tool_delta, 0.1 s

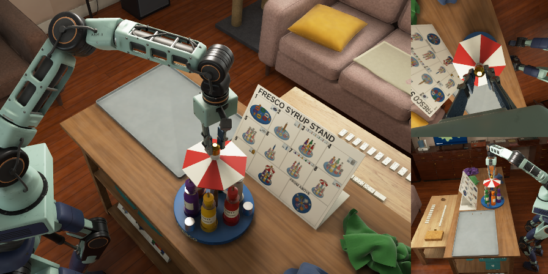R 19 848 698, 0 100 0, -85 0 -53, 27. Base. Camera 1184, -1 76 65, 100 1 0

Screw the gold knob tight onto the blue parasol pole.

R500500500500500555474
